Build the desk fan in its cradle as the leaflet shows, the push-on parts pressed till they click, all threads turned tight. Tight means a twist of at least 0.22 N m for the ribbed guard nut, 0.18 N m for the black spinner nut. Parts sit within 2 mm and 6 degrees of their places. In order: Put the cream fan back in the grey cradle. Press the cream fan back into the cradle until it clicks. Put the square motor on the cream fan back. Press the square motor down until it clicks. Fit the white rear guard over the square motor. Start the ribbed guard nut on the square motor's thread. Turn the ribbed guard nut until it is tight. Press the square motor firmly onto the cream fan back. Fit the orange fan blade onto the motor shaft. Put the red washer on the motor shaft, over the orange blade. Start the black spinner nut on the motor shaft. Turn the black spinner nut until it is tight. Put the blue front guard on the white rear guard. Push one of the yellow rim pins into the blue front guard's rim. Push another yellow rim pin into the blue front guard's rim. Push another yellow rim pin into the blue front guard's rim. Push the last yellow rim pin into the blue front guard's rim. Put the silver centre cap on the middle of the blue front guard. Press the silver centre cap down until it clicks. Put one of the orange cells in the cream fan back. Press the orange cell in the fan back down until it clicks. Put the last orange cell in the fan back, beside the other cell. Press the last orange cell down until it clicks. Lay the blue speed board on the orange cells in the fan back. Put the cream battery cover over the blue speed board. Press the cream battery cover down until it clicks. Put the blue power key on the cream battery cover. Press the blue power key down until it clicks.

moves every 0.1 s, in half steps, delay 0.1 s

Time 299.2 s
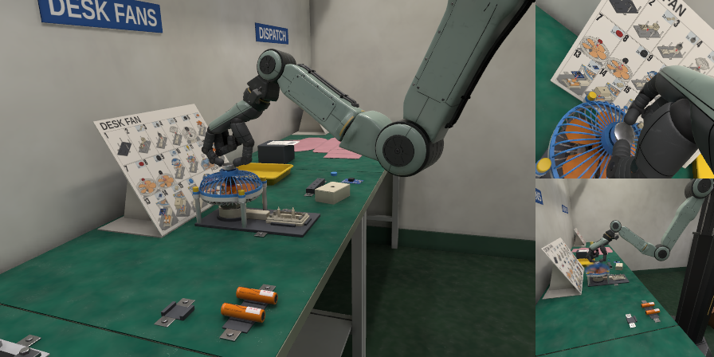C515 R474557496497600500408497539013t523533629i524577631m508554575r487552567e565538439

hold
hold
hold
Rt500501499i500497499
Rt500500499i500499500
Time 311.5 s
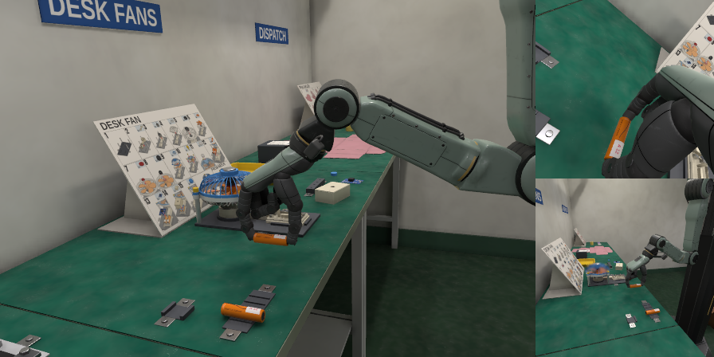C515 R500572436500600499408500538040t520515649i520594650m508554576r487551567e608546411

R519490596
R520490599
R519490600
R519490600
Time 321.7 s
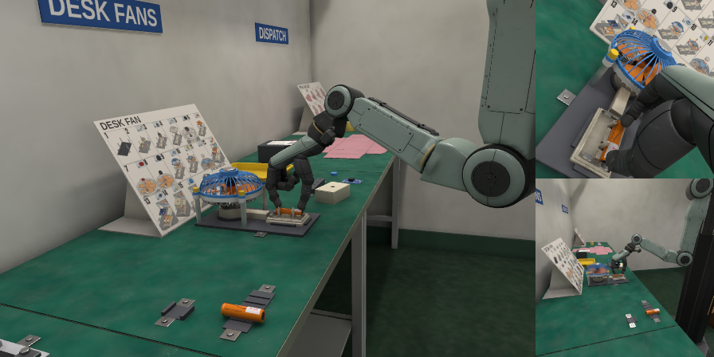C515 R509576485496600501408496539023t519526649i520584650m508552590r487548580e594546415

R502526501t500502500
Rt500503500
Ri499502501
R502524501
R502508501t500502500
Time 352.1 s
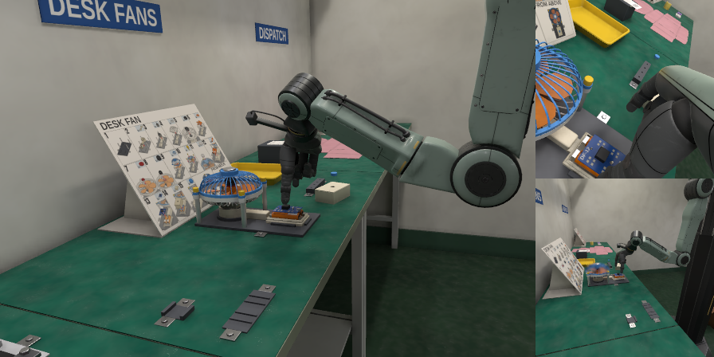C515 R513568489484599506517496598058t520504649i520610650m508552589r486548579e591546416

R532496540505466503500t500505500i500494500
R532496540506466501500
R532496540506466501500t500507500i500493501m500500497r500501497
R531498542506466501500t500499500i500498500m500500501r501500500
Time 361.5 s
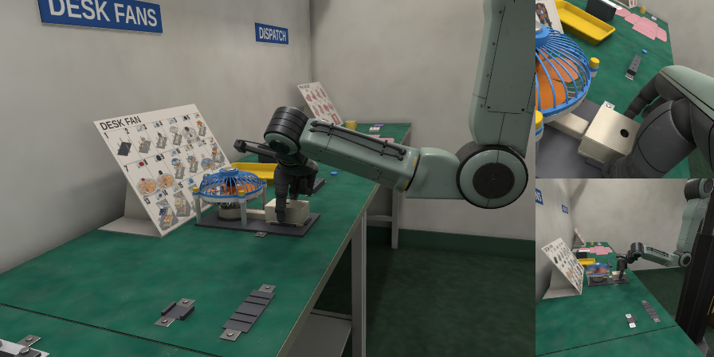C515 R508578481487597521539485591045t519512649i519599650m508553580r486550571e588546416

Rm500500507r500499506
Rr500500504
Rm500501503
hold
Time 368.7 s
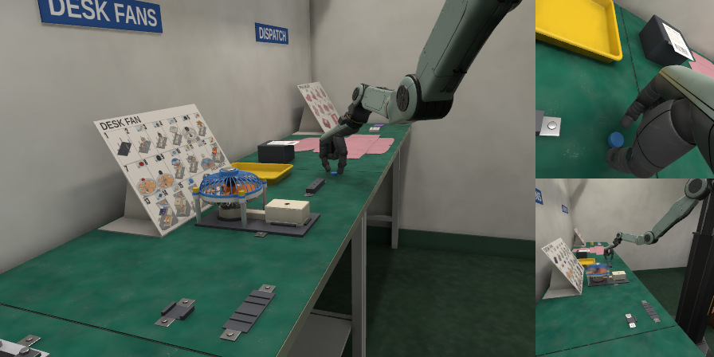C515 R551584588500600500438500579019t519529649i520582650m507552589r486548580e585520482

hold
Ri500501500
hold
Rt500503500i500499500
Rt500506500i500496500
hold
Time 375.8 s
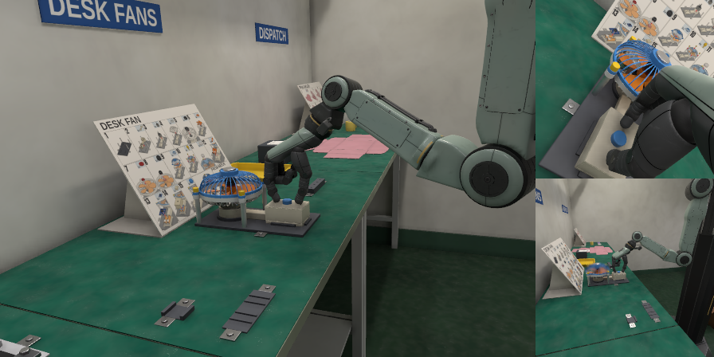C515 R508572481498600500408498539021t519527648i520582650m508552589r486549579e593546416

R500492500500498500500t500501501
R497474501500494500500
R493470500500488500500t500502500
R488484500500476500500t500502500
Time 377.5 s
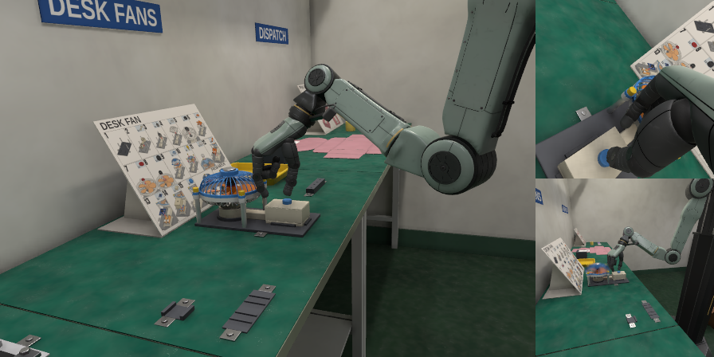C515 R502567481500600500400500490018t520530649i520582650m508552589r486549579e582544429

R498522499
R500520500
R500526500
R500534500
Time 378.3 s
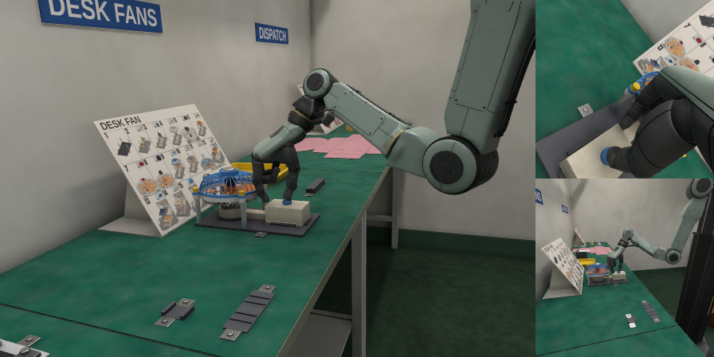C515 R502570481502600501400502491018t520530648i520582650m508552589r486549579e582544429

R500530500
R500512500
R500492500t499500501
R498474499
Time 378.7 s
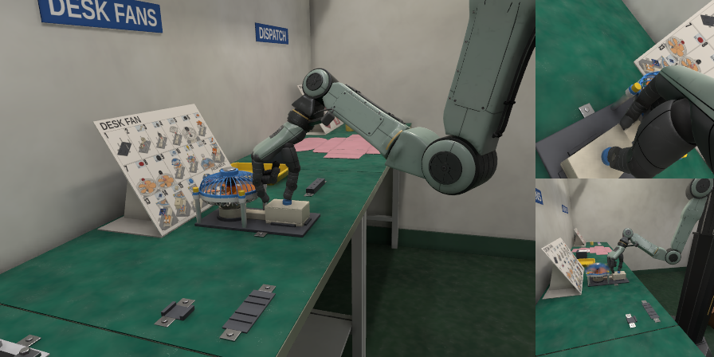C515 R502570481502600500400502490017t519531648i520582650m508552589r486549579e582545429

R500464500
R503474499t501500500
hold
hold
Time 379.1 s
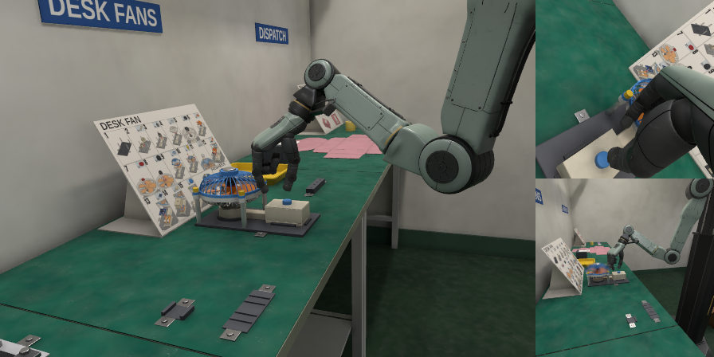C515 R502564481500600500400500490018t519531649i520582650m508552589r486549579e581544430

hold
hold
R507476497500502500500
R517454492500506500500
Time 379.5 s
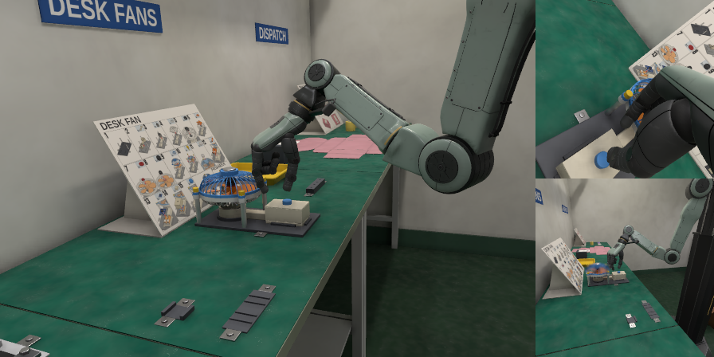C515 R503561480500600500400500492018t520531649i520582650m508552589r486549579e581544430

R537446485500516500500
R557448476500524500500
R566448472500526500500
R567450471498526499500
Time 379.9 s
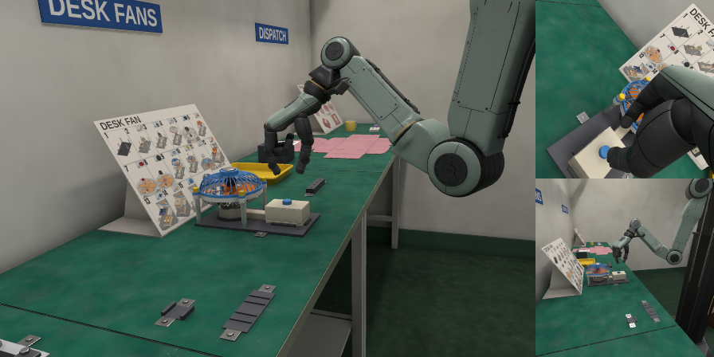C515 R515549475499600501400499509018t520530649i520582650m508552589r486549579e586545425

R556460478498518499500
R540474484498504499500
R521488492499490497500
R507500497499482497500
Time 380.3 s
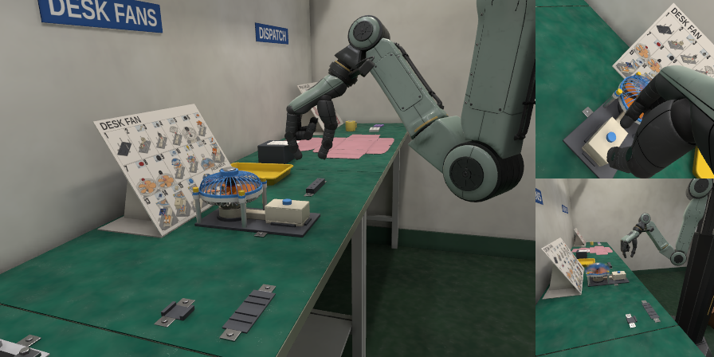C515 R522544472499600501400499509018t520530649i520582650m508552589r486549579e589546422

R500504500498486499500
hold
hold
hold
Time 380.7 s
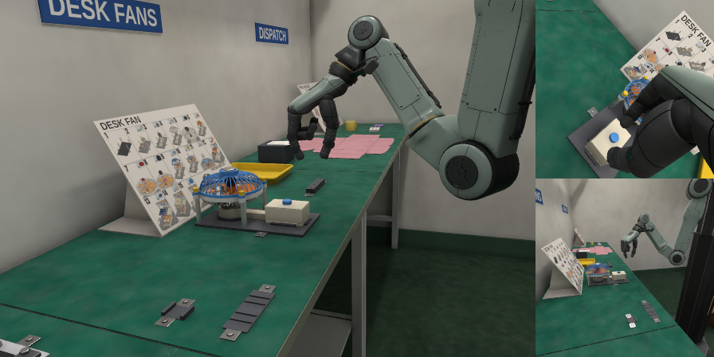C515 R522545472500600500400500505018t520530649i520582650m508552589r486549579e588546424

Rt500497500i500503500
Rt500493500i500506500
Rt500490500i500509500
Rt500489500i499511500
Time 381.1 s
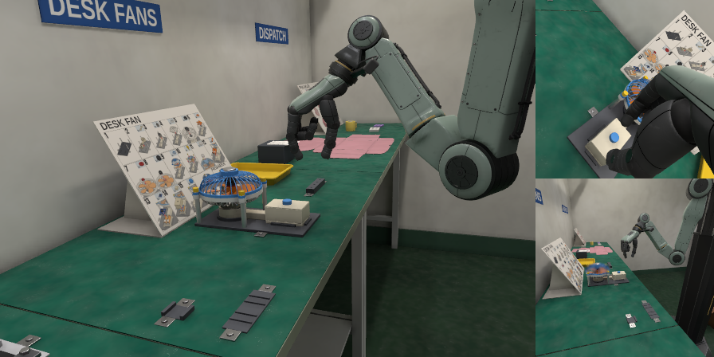C515 R522545472500600500400500505027t519524649i520588650m508552589r486549579e588546424

Rt500489500i499511500
Rt500489500i500511500
Rt500489500i500511500
Rt500489500i500511500
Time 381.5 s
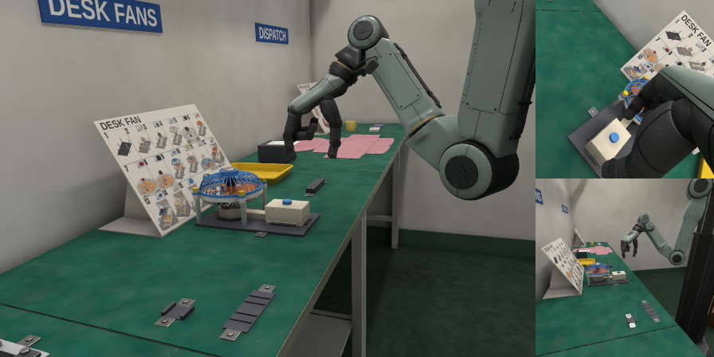C515 R522545472500600500400500505051t519508649i519604650m508552589r486549579e588546424

Rt500489500i500510500
Rt500489500i500510500
Rt500489500i500510500
Rt500490499i500510498
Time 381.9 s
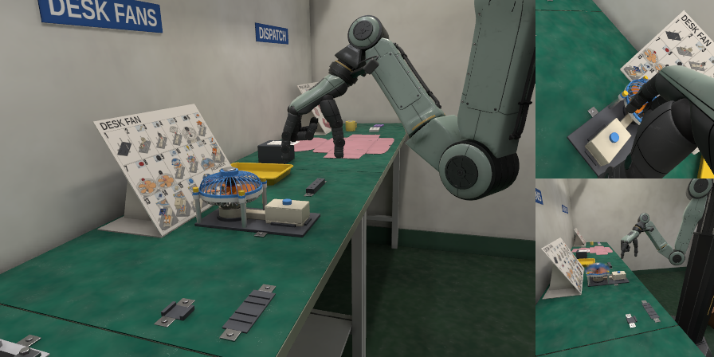C515 R522545472500600500400500505070t519495649i519617650m508552589r486549579e588546424

Rt500491498i500508498
Rt500495499
hold
hold
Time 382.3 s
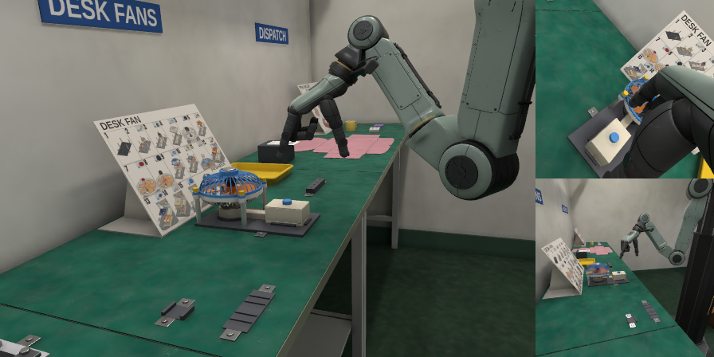C515 R522545472500600500400500505083t519487647i519625648m508552589r486549579e588546424

hold
hold
hold
hold
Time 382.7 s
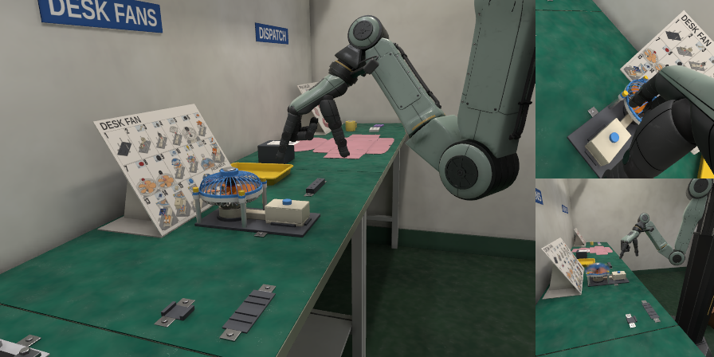C515 R522545472500600500400500505083t519487648i519625648m508552589r486549579e588546424

hold
hold
hold
hold
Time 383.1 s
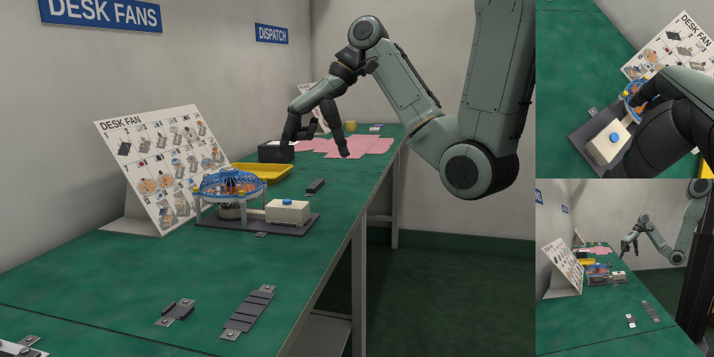C515 R522545472500600500400500505083t519487648i519625648m508552589r486549579e588546424

done
